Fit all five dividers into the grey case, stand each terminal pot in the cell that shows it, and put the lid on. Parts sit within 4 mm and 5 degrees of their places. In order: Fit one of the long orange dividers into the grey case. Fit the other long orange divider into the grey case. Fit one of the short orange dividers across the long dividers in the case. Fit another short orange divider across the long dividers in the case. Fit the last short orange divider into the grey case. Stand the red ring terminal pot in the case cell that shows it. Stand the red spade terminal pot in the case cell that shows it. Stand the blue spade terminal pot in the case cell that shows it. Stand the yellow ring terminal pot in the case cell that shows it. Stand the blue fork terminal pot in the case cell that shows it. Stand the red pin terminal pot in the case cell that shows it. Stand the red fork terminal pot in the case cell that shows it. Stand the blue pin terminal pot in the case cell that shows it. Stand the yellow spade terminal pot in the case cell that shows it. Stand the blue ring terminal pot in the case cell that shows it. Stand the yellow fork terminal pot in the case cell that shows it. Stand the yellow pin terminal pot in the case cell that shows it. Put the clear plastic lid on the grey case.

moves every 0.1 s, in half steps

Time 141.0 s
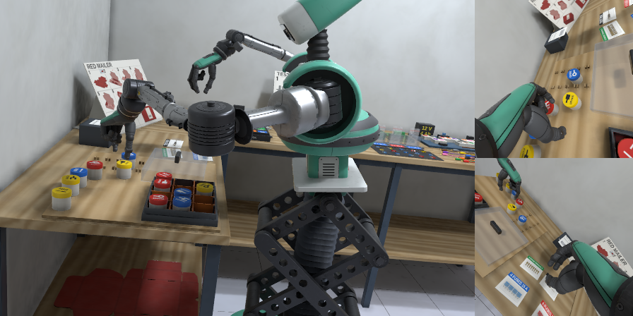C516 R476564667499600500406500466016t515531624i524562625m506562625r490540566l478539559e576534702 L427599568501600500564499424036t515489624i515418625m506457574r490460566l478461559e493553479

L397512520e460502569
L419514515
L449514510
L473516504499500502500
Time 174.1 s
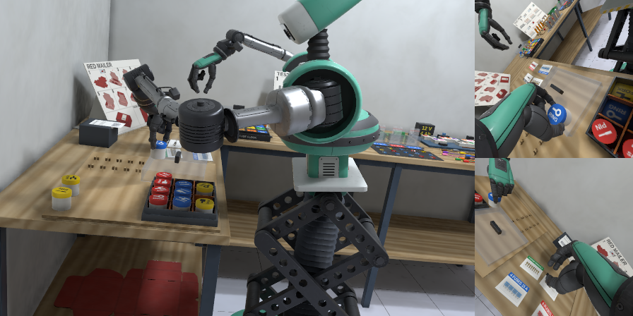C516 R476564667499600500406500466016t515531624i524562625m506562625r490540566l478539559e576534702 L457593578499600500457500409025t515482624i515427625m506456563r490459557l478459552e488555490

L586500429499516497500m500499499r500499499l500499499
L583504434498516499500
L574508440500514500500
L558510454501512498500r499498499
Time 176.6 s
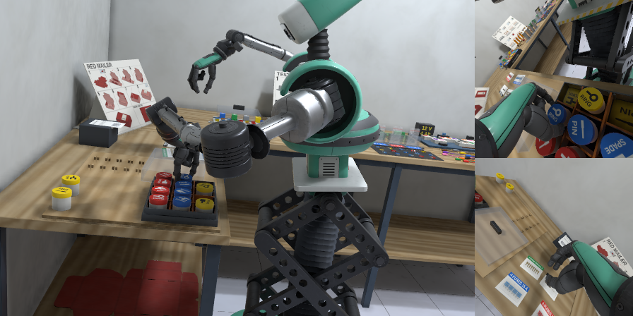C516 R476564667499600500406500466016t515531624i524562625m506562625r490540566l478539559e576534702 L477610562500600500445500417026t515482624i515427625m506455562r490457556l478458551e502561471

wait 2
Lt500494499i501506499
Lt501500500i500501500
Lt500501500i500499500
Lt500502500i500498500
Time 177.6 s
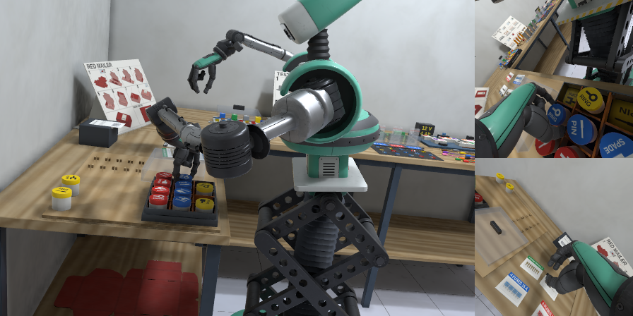C516 R476564667499600500406500466016t515531624i524562625m506562625r490540566l478539559e576534702 L477611562500600500445500417034t515487624i515420625m506456565r490458558l478459552e502561471

Lm500500507r500502507l501502506
Lm500500506r500500504l500501504
L500488500m500500505r500500503
L500470500m500501504r500500502l500500502
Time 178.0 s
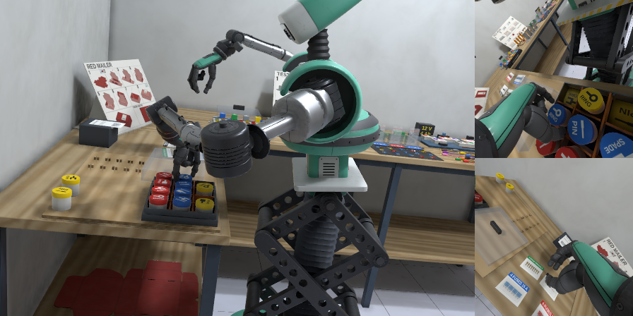C516 R476564667500600500406500466016t515531624i524562625m506562625r490540566l478539559e576534702 L477609562500600500445500417037t515489624i515418625m506456572r490459563l478460557e502561471

L494458498500498500500r500500502
L483458494500494500500r500500502
L459464483500486500500l501500501
L427474472500478500500r500501501e498484496
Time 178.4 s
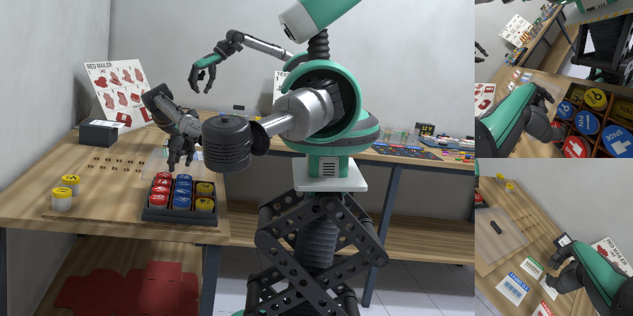C516 R476564667499600500406500466016t515531624i524562625m506562625r490540566l478539559e576534702 L471601559500600500451500413037t515489624i515418625m506457574r490459565l479460559e502558471

L404484465500472500500r500501501e493484500
L395490464501468498500l500501501
L393492462500468500500
L393494462499468502500
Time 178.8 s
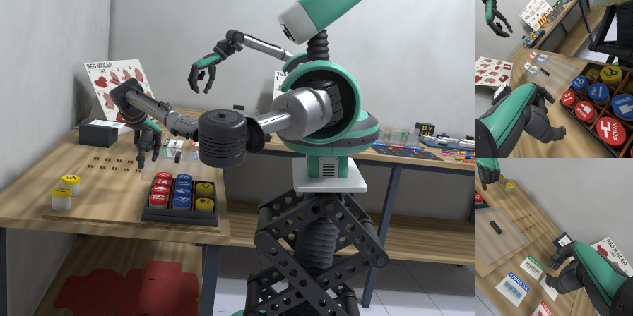C516 R476564667500600500406500466016t515531624i524562625m506562625r490540566l478539559e576534702 L449599552501600500472500404037t515489624i515418625m506457574r490460566l478461560e499556472

L393498460499468502500
L393500460502468501500e478492526
L393502460502468501500e475490532
L392506461499466502500e471492538
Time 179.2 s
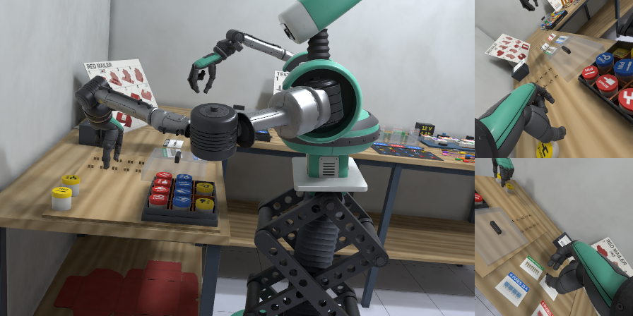C516 R476564667499600500406500466016t515531624i524562625m506562625r490540566l478539559e576534702 L426599543501600501495501400037t515489624i515418625m506457574r490460566l478461560e495555478

L397510465499468502500e468496546
L405512467499470502500e468494550
L425512473499476502500
L451516483499484502500
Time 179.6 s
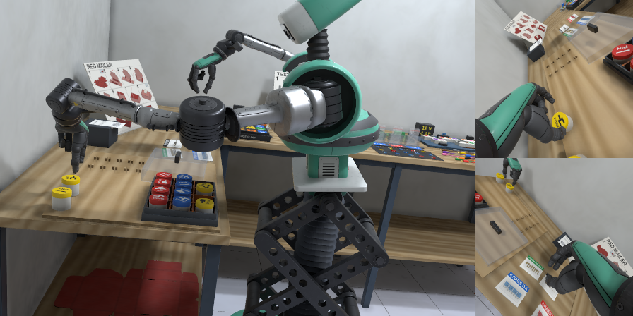C516 R476564667499600500406500466016t515531624i524562625m506562625r490540566l478539559e576534702 L408602537501600501514500401037t515489624i515418625m506457574r490460566l478461560e488554488

L472512492499492502500
L486506496499496502500
L494502498
L498502499
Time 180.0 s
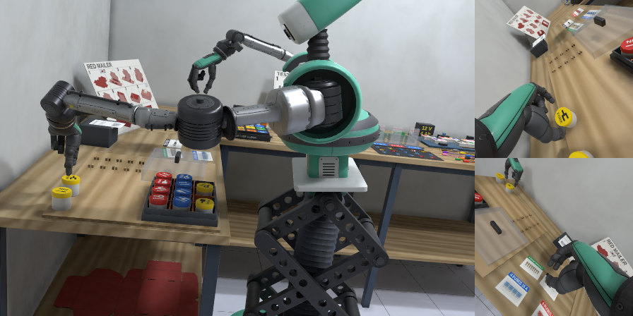C516 R476564667499600500406500466016t515531624i524562625m506562625r490540566l478539559e576534702 L405603536500600500517500401037t515489624i515418625m506457574r490460566l478461560e487554492

hold
hold
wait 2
L500508500
L500518500
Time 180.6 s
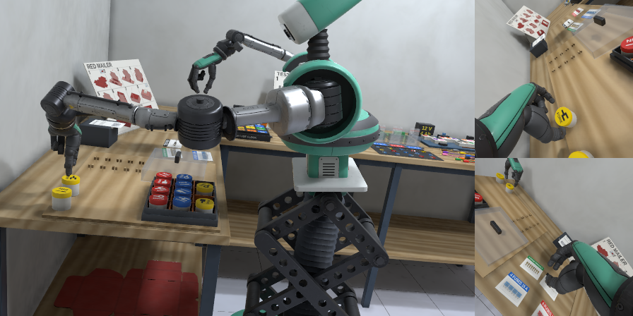C516 R476564667499600500406500466016t515531624i524562625m506562625r490540566l478539559e576534702 L405603536500600500517500401037t515489624i515418625m506457574r490460566l478461560e487554492

L500528500500498500500
L500530500
L500526500
L500520500
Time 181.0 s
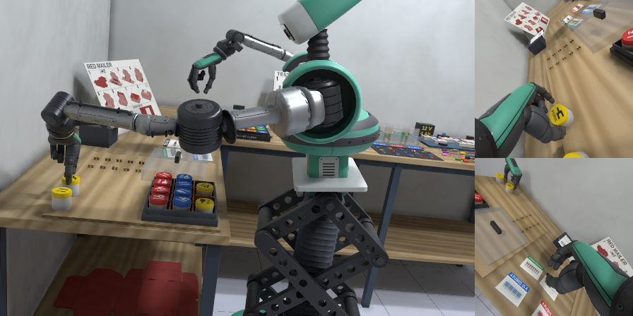C516 R476564667500600500406500466016t515531624i524562625m506562625r490540566l478539559e576534702 L405609536500600500518500402037t515489624i515418625m506457574r490460566l478461560e487556492

hold
hold
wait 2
Lt500497500i500503500
Lt500495500i500505500
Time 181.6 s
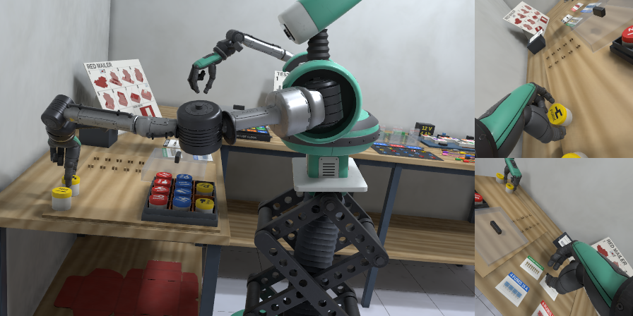C516 R476564667499600500406500466016t515531624i524562625m506562625r490540566l478539559e576534702 L405611536500600500518500402036t515488624i515418625m506457574r490460566l478461560e487557493

Li500505500
Lt500496500i500505500
Lt500496500i500505500
Li500505500
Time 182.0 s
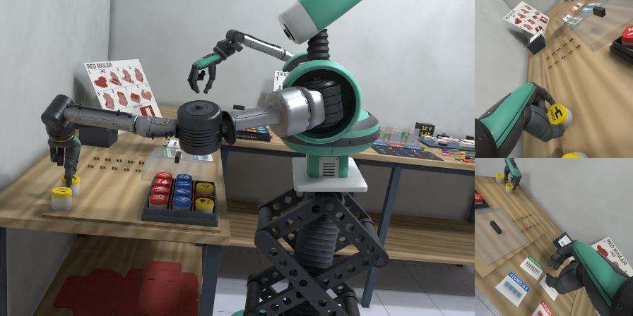C516 R476564667499600500406500466016t515531624i524562625m506562625r490540566l478539559e576534702 L405611536500600500518500402028t515483624i515424625m506457574r490460566l478461560e487557493

Lt500496500i500502500
Li501504499
Lt500493499i501508499m500500498r500500498l501499498
Lt501489498i502512498m500500497r500500497
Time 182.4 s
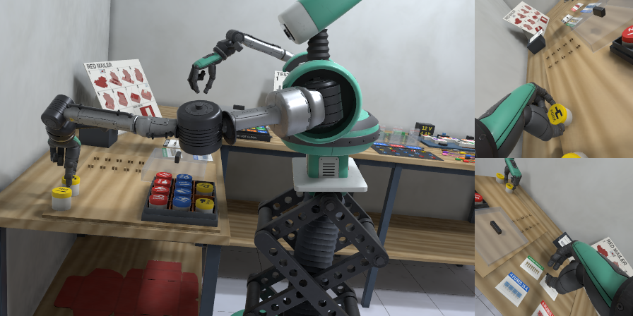C516 R476564667500600500406500466016t515531624i524562625m506562625r490540566l478539559e576534702 L405611536500600500518500402026t515482625i515426625m506457573r490460565l479461559e487557493

L502496501i501511498m500500497l501499497
L502480501t501488498i501512498m500500497r500500497
L506462502500504500500m500500497r500500497l500500498
L528446508500510500500m500500497l500500498
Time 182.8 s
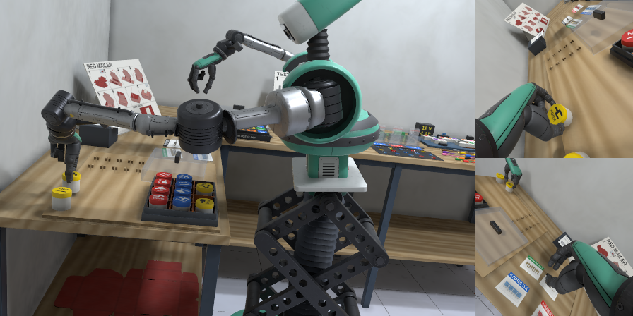C516 R476564667500600500406500466016t515531624i524562625m506562625r490540566l478539559e576534702 L406607536500600500517500401025t515481624i515427625m506457569r490460562l479460556e487556492

L556440517500518500500m500500497r500500497l500500498e521482449
L582446524500524500500
L598460529500526500500m500500497r500499497l500499498
L604472531500526500500
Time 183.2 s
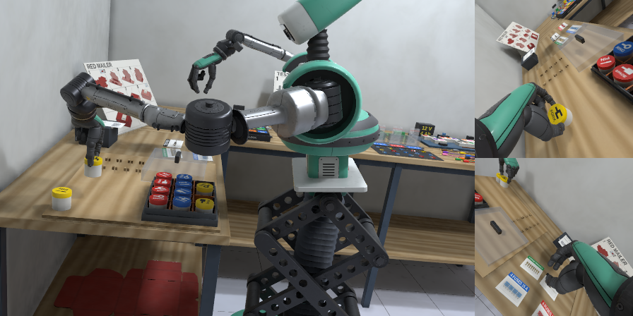C516 R476564667500600500406500466016t515531624i524562625m506562625r490540566l478539559e576534702 L421597541500600500502500400025t515481624i515427625m507457566r490460559l478460554e493554480

L605480532501526498500
L607484533501526498500m500499498r500499498l500499498e533498459
L607488533501526498500e529494466
L607490533501526498500
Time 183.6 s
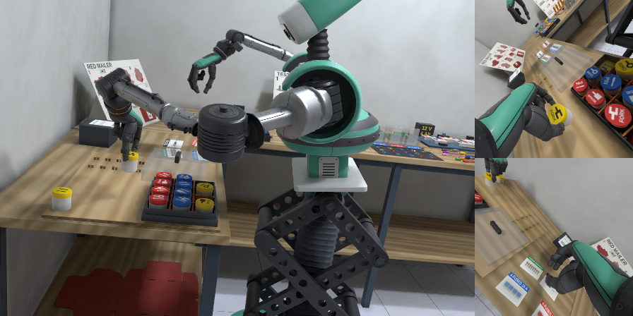C516 R476564667500600500406500466016t515531624i524562625m506562625r490540566l478539559e576534702 L443593548499600500483500401025t515481624i515427625m507456563r490458556l478459551e500553471

L609494534499526497500m500499499r499498499
L606496535498526499500
L606500535500526500500
L607502533501526498500e513500487
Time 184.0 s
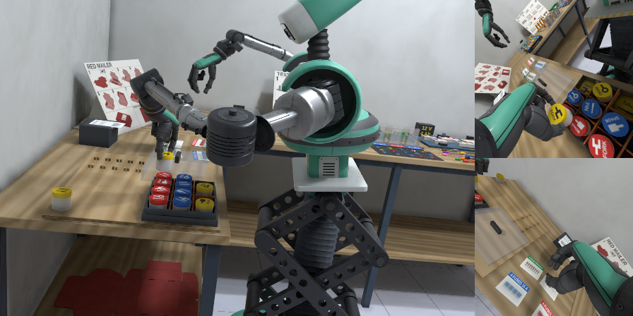C516 R476564667500600500406500466016t515531624i524562625m506562625r490540566l478539559e576534702 L465592554499600500465499406026t515481624i515427625m506455562r489457556l478458551e504554467

L607504533501526498500e507500493
L598506532501524498500e504504498
L584510528501522498500e501506503
L561510520501516498500
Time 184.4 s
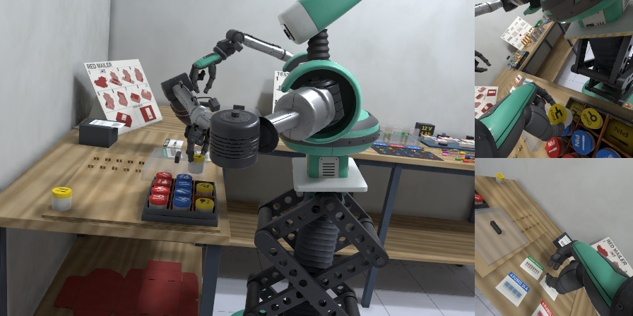C516 R476564667499600500406500466016t515531624i524562625m506562625r490540566l478539559e576534702 L486594561499600500450500414026t515481624i515427625m506455562r489457556l478458551e505554466

L537512512500510500500
L518508505
L508504503501502498500
hold
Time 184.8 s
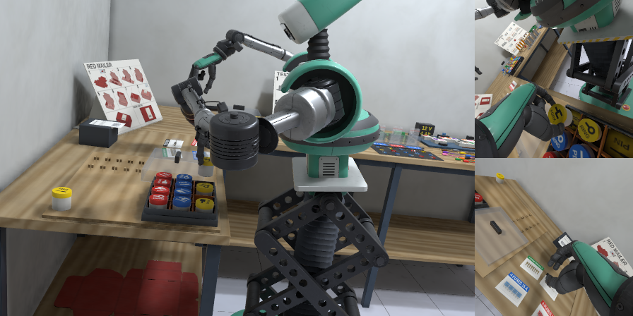C516 R476564667500600500406500466016t515531624i524562625m506562625r490540566l478539559e576534702 L491596562500600500445500416026t515481624i515427625m506455562r489457556l478458551e505555466

L502500501
hold
hold
hold
L500510500
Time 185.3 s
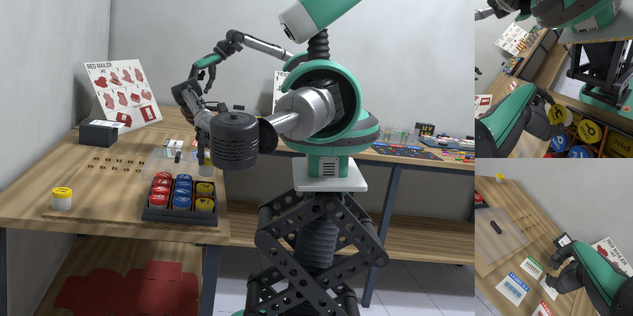C516 R476564667499600500406500466016t515531624i524562625m506562625r490540566l478539559e576534702 L491596563500600501445501416026t515481624i515427625m506455562r489457556l478458551e505555466

L501522503
L502534504497500501500
L501542503
L500546500500500500500
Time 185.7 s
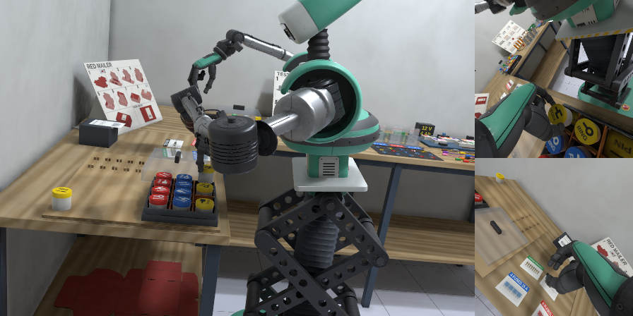C516 R476564667499600500406500466016t515531624i524562625m506562625r490540566l478539559e576534702 L491602563500600499445499416026t515481624i515427625m506455562r489457556l478458551e505558467

L500542500
L500532500
L500522500
L500510500
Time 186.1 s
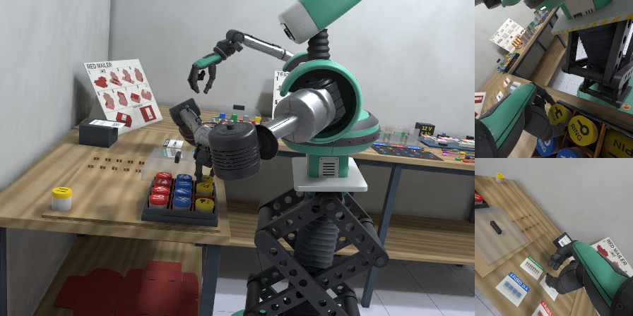C516 R476564667499600500406500466016t515531624i524562625m506562625r490540566l478539559e576534702 L491610563500600500445500416026t515481624i515427625m506455562r489457556l478458551e506560467

hold
hold
Lt500494499i501506499
Lt499500500i500501500
Lt500501500i500499500
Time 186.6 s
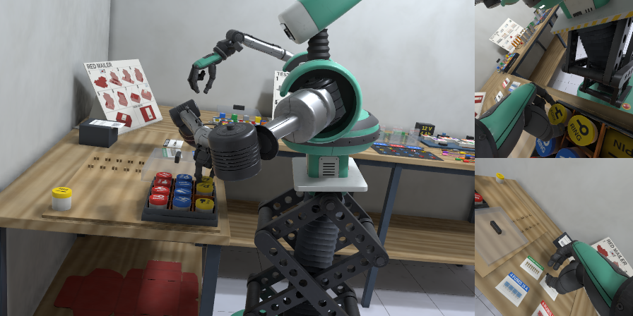C516 R476564667499600500406500466016t515531624i524562625m506562625r490540566l478539559e576534702 L491610563500600500445500416027t515482624i515426625m506455562r489457556l478458551e506561467

Lt500501500i500498500
Lt500502500i500498500
Lt500503500i500497500
Lt500506500i500493500m500501504r500502504l500501503
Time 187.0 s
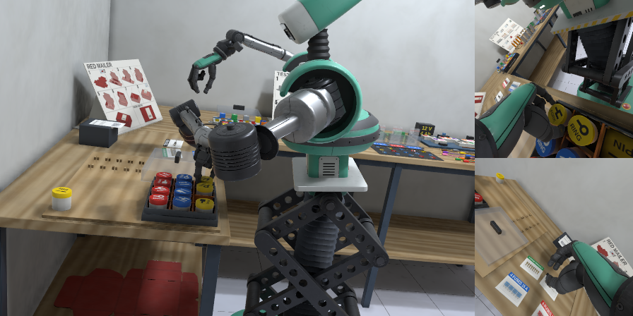C516 R476564667499600500406500466016t515531624i524562625m506562625r490540566l478539559e576534702 L491610563500600500445500416032t515485624i515423625m506455563r489457556l478458551e506561467

Lt500504500i500494500m500502507r500501503
Lm500501508r500502507l501502506
Lm500500506r500500504l501500503
L500490500m500500505r500500504l500499503
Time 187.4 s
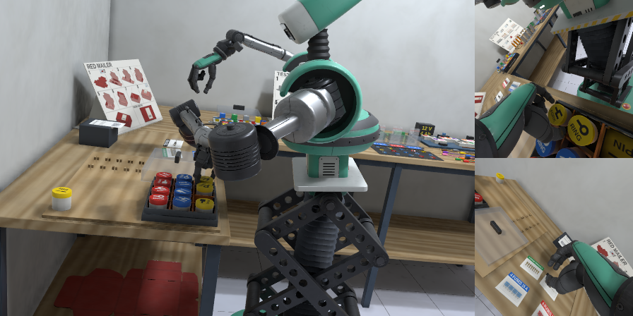C516 R476564667499600500406500466016t515531624i524562625m506562625r490540566l478539559e576534702 L491610563500600500445500416037t515489624i515418625m506456571r490459562l478460556e506561467

L500472500r500500502l500500502
L496460495500498500500r500500502
L488460490500496500500
L466468478500490500500r500500501l501500501
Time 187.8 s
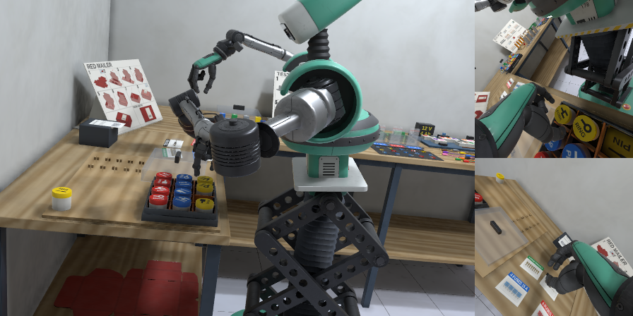C516 R476564667499600500406500466016t515531624i524562625m506562625r490540566l478539559e576534702 L489602562500600500447500415037t515489624i515418625m506457574r490459564l478460558e506558466

L438478463500480500500r500501501l501500501
L415484450500474500500e514478483
L405490444500472500500r500501501l500501501
L405492441500472500500
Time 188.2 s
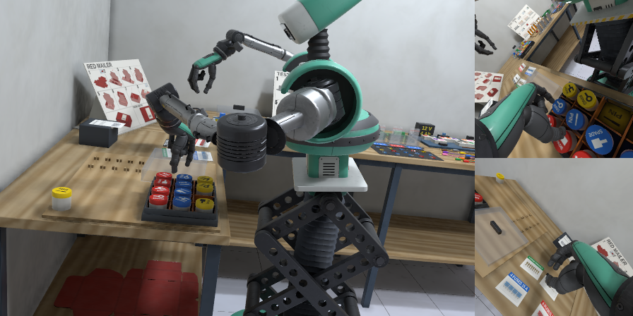C516 R476564667499600500406500466016t515531624i524562625m506562625r490540566l478539559e576534702 L472599551500600500464500407037t515489624i515418625m506457574r490460566l478461560e509555463

L405494441500470500500
L404496443499470502500
L405498444499472502500
L406498442500472500500
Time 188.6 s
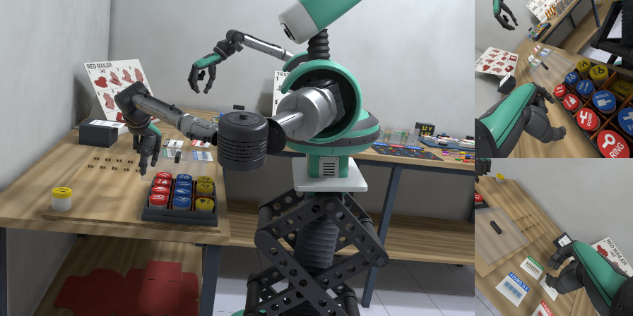C516 R476564667499600500406500466016t515531624i524562625m506562625r490540566l478539559e576534702 L452599540500600500484500401037t515489624i515418625m506457574r490460566l478461560e509554463

L405498441500472500500e484494511
L404500443499470502500e479492515
L405502444499470502500
L405504444499470502500
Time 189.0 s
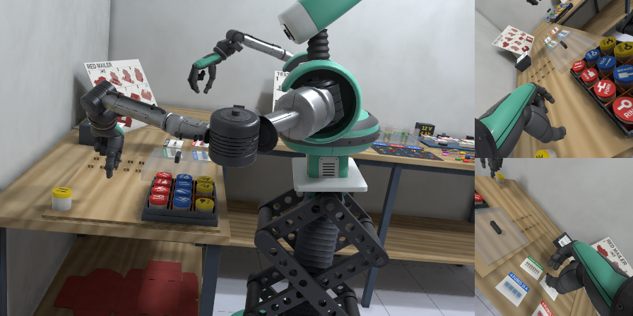C516 R476564667499600500406500466016t515531624i524562625m506562625r490540566l478539559e576534702 L432599527501600500505500400037t515489624i515418625m506457574r490460566l478461560e505553466

L404506443499472502500
L407508445499472502500
L415512450499474502500
L434514462499480502500
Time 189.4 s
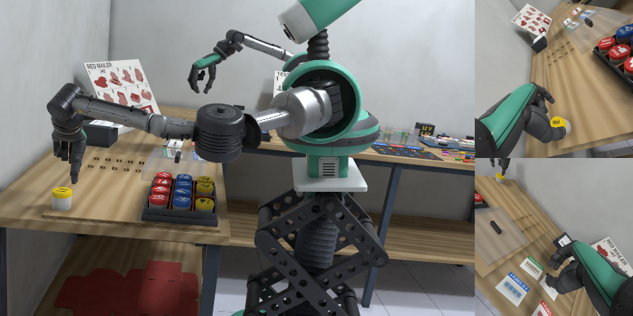C516 R476564667499600500406500466016t515531624i524562625m506562625r490540566l478539559e576534702 L413601516501600500525500403037t515489624i515418625m506457574r490460566l478461560e498554474

L459512476499486502500
L477510488499492502500
L488506492499496502500
L493504496
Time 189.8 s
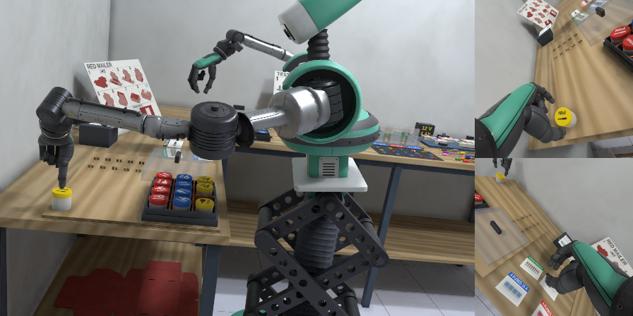C516 R476564667499600500406500466016t515531624i524562625m506562625r490540566l478539559e576534702 L408603513500600500530500404037t515489624i515418625m506457574r490460566l478461560e494554478

hold
L499500502
hold
hold
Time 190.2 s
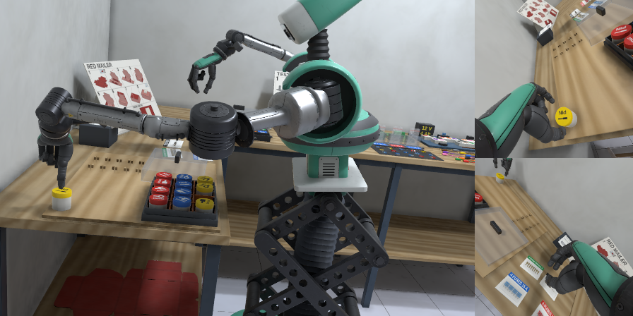C516 R476564667499600500406500466016t515531624i524562625m506562625r490540566l478539559e576534702 L408603514500600500529500404037t515489624i515418625m506457574r490460566l478461560e494554478

hold
L500508500
L500518500
L502528501
L502530501500498500500
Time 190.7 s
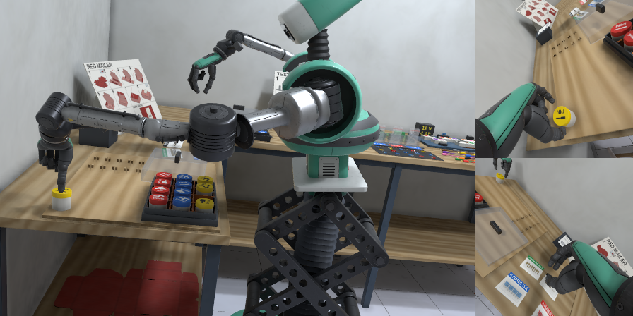C516 R476564667499600500406500466016t515531624i524562625m506562625r490540566l478539559e576534702 L408606514500600500529500404037t515489624i515418625m506457574r490460566l478461560e494556479

L500528500
L500520500
L500510500
hold
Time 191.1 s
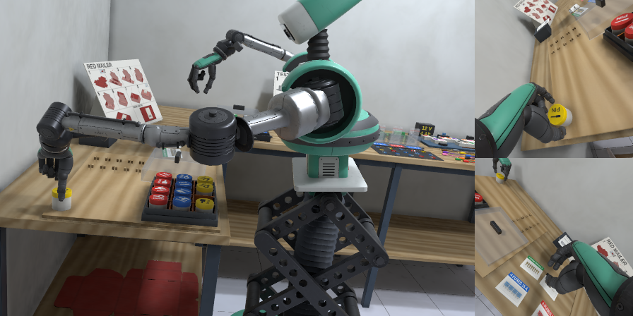C516 R476564667500600500406500466016t515531624i524562625m506562625r490540566l478539559e576534702 L408611514500600500530500405037t515489624i515418625m506457574r490460566l478461560e494557479

hold
hold
Lt500495500i500505500
hold
Li500505500
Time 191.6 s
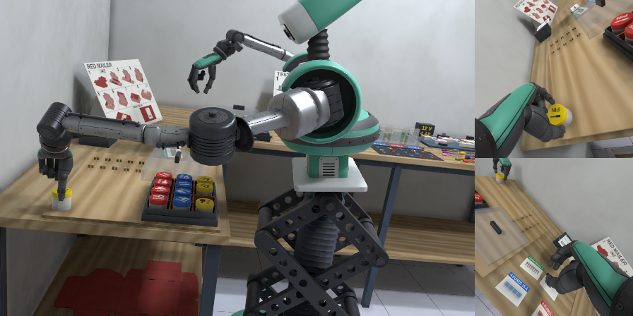C516 R476564667500600500406500466016t515531624i524562625m506562625r490540566l478539559e576534702 L408611514500600500530500405031t515485624i515422625m506457574r490460566l478461560e494557479

Lt500496500i500505500
Lt500496500i500505500
Lt500496500i500505500
Lt500499500i500502500
Lt501494499i501506499m500500499r500500499l501500499
Lt501490498i502510498m500500497r500500497l501500497
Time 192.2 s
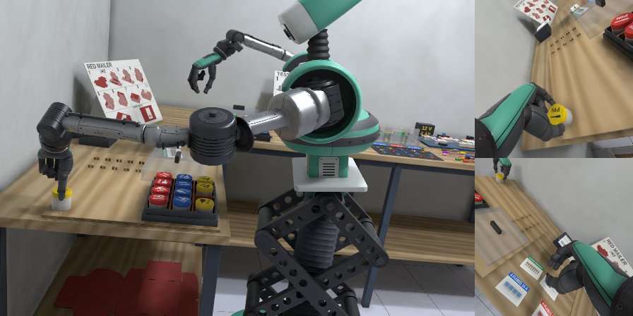C516 R476564667499600500406500466016t515531624i524562625m506562625r490540566l478539559e576534702 L408611514500600500530500405027t515483625i515426626m507457574r490460566l478461560e494557479

Lt501489498i502511498
L500490500t500488498i501512498m500500497r500500497l501499497e497490498
L502472501m500500497r500500497l501499497e497482493
L517452504500508500500t501488498m500500497
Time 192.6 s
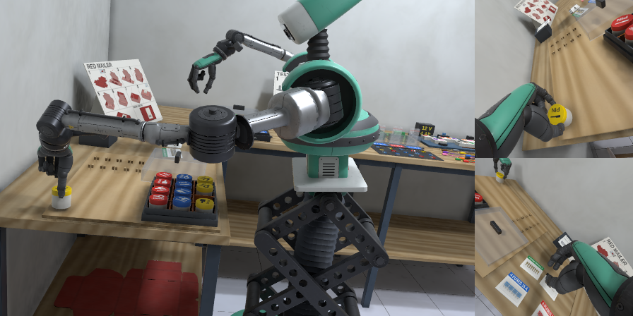C516 R476564667500600500406500466016t515531624i524562625m506562625r490540566l478539559e576534702 L408608514500600500530500405025t515482624i515427625m507457570r490460562l479460556e494556479

L544442509500518500500m500500497r500500497l500500498
L569442515500526500500
L589454521500528500500m500500497r500499497l500500498
L601468524500530500500
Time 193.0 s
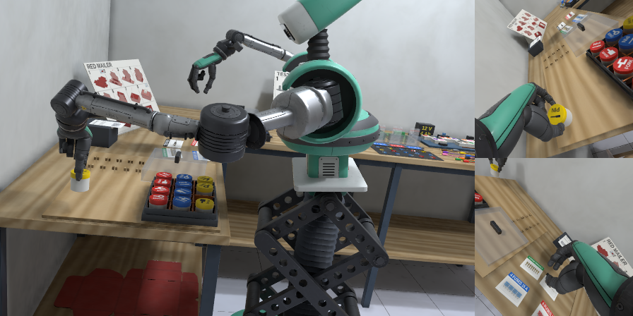C516 R476564667500600500406500466016t515531624i524562625m506562625r490540566l478539559e576534702 L420598517499600500515500401025t515482624i515427625m507457566r490460559l479460554e501553470

L605476525501530498500e550490451
L607482526501532498500m500499498r500499498l500499499e550484456
L606486528501532498500e548488462
L606490528499530497500
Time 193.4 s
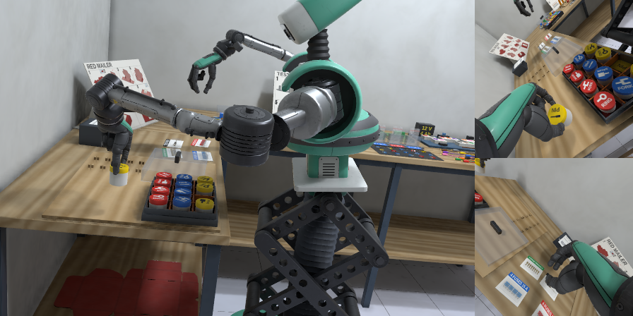C516 R476564667500600500406500466016t515531624i524562625m506562625r490540566l478539559e576534702 L442594522499600500493500400025t515482624i515427625m507456564r490459557l478459552e512550460

L607492526499530497500m500499499r500498499l500499499
L609494527501532498500
L609496527501532498500
L609500527499530497500
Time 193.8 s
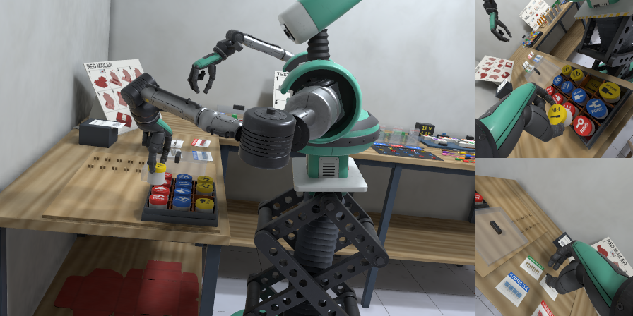C516 R476564667500600500406500466016t515531624i524562625m506562625r490540566l478539559e576534702 L465592527499600500471500404026t515482624i515427625m507455563r490457556l478458551e520549455

L607504526499530497500
L603506525501530498500
L594508524501528498500
L574510519501522498500
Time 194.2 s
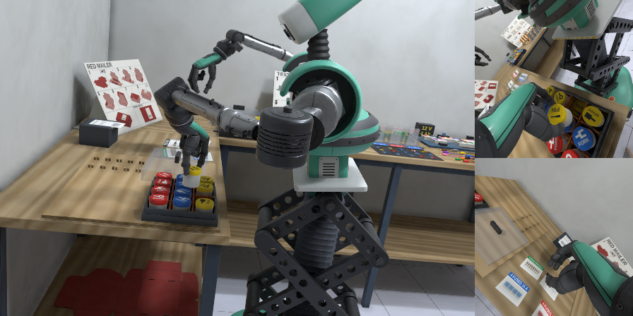C516 R476564667500600500406500466016t515531624i524562625m506562625r490540566l478539559e576534702 L486594532499600500452500412026t515482624i515427625m507455563r490457556l478458551e527547451

L547512511501514498500
L526510507501508498500
L512506503500504500500
L506502502500502500500
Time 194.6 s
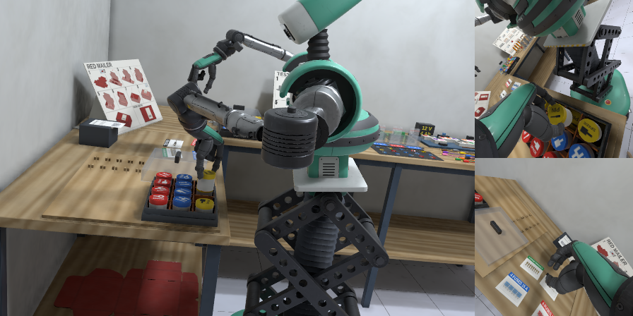C516 R476564667500600500406500466016t515531624i524562625m506562625r490540566l478539559e576534702 L493596534500600500446500416026t515482624i515427625m507455563r490457556l478458551e529547451

hold
hold
L500500500
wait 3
L499508502
